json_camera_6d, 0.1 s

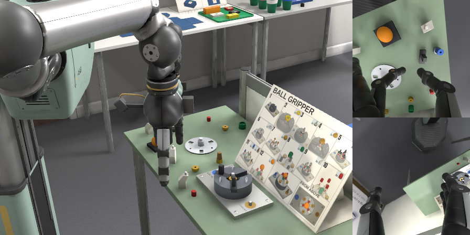R -19 79 936, 4 89 46, 5 -46 88, 126, tips 0 -75 145, 23 74 147, 0 74 147, -23 74 147. L -12 -13 1760, 4 89 46, -7 -46 88, 24, tips 0 22 145, 23 -103 129, 0 -20 146, -23 -102 129. Base. Camera 897, -4 -89 -46
{"right": {"position": [-0.019, 0.079, 0.936], "rotation": [-0.998, 0.016, 0.063, 0.048, -0.464, 0.884], "gripper": 0.126, "thumb": [0.000, -0.075, 0.145], "index": [0.023, 0.074, 0.147], "middle": [0.000, 0.074, 0.147], "ring": [-0.023, 0.074, 0.147]}, "left": {"position": [-0.012, -0.013, 1.760], "rotation": [-0.997, 0.065, -0.046, -0.071, -0.461, 0.885], "gripper": 0.024, "thumb": [0.000, 0.022, 0.145], "index": [0.023, -0.103, 0.129], "middle": [0.000, -0.020, 0.146], "ring": [-0.023, -0.102, 0.129]}, "base": [0.000, 0.000, 0.000]}

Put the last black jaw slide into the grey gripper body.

{"right": {"position": [-0.019, 0.079, 0.936], "rotation": [-0.998, 0.016, 0.063, 0.048, -0.464, 0.885], "gripper": 0.126, "thumb": [0.000, -0.075, 0.145], "index": [0.023, 0.074, 0.147], "middle": [0.000, 0.074, 0.147], "ring": [-0.023, 0.074, 0.147]}, "left": {"position": [-0.025, -0.016, 1.793], "rotation": [-0.992, 0.091, -0.089, -0.121, -0.458, 0.881], "gripper": 0.024, "thumb": [0.000, 0.021, 0.145], "index": [0.023, -0.103, 0.129], "middle": [0.000, -0.020, 0.147], "ring": [-0.023, -0.102, 0.129]}, "base": [0.000, 0.000, 0.000]}
